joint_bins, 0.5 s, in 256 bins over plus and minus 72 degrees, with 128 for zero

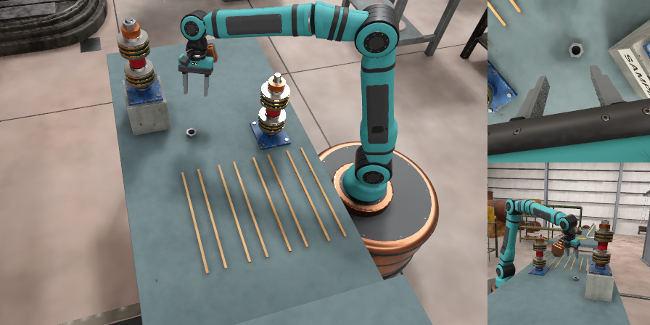R joints 30 11 92 19 79 81, 702 -288 183, 13 29 -95, 91 -42 0, 59. Camera 890 746 1111, -22 -58 -79, -95 30 4

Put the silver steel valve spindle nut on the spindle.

116 133 135 104 114 136 138
